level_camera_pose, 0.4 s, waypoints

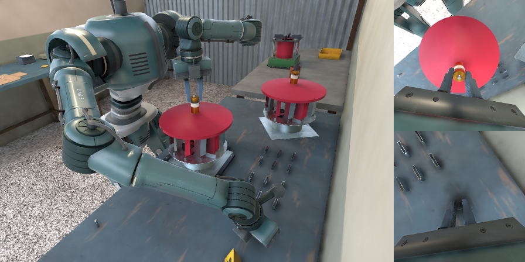R 130 544 372, 33 90 27, 63 0 -78, 16. L -26 304 708, 0 100 -1, 98 0 20, 26. Base. Camera 561, -3 52 85, 100 6 0
R533636343533590527563500422016 L494576427500600499598500520026 B500500500

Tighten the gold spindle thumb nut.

R532636343533590526563499422000 L493576427500600499598500519040
